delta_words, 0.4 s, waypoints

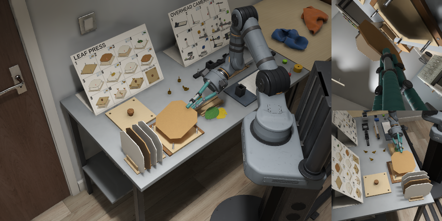R 113 1138 1153, -71 37 -60, 28 93 24, 8. Base. Camera 2057, 1 71 71, 100 -1 0

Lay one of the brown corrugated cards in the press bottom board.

R left 1 down 4 tipaway 0 close 8 B500500500
